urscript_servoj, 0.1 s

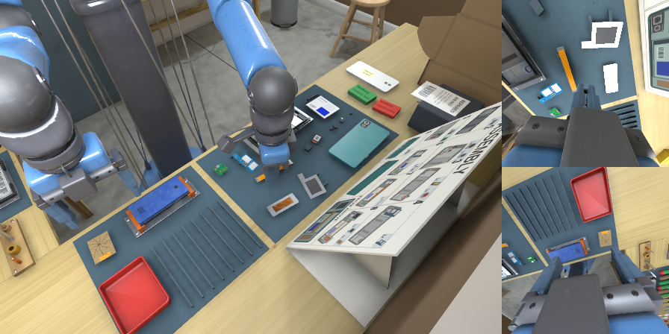R joints -1 3 106 0 -109 1, 448 -207 171, 0 0 -100, 0 -100 0, 94. L joints -16 12 73 0 -85 81, 491 100 55, 0 0 -100, 91 -42 0, 8. Torso joints 845. Base. Camera 795 -123 581, -52 30 -80, 55 84 -4
servoj([-0.0250, 0.0509, 1.8491, 0.0003, -1.9006, 0.0250]) # right
rq_move(0) # right
servoj([-0.2722, 0.2110, 1.2817, 0.0011, -1.4898, 1.4066]) # left
rq_move(233) # left
set_torso([0.845])
set_base([0.000, 0.000, 0.0000])

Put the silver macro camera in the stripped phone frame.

servoj([-0.2101, 0.0835, 1.4605, 0.0007, -1.5427, 1.4606]) # left
rq_move(240) # left
set_base([0.000, 0.000, 0.0001])
